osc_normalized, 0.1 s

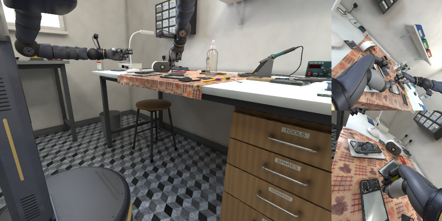R 602 -22 816, 7 15 -99, 52 84 16, 3, tips 15 36 124, 25 55 126, 6 54 125, -11 43 56, -22 42 51. L 470 230 905, 29 -96 0, -96 -29 0, 35, tips 15 -22 124, 24 -72 125, 6 -72 125, -10 -40 66, -22 -39 59. Base. Camera -69 -724 856, 63 72 -29, 75 -66 0

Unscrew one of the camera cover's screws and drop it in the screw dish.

[0.004, 0.000, -0.001, -0.004, 0.001, 0.104, 1.00, 0.007, 0.019, -0.007, -0.003, -0.006, -0.001, -0.002, -0.009, -0.006, 0.000, 0.000, 0.000, 0.000, 0.000, 0.000, 0.000, 0.000, 0.000, 0.000, 0.000, 0.000, 0.28, 0.000, 0.000, 0.000, 0.000, 0.000, 0.000, 0.000, 0.000, 0.000, 0.000, 0.000, 0.000, 0.000, 0.000, 0.000, 0.000, 0.000, 0.000]
